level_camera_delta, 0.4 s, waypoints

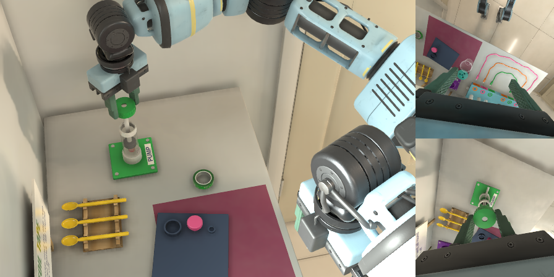R -175 906 811, 0 100 0, 70 0 71, 44. L 153 720 370, 0 100 0, 41 0 -91, 110. Base. Camera 1087, 0 78 62, 100 1 0

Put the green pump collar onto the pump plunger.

R499525499499500499491 L500500500 B500500500
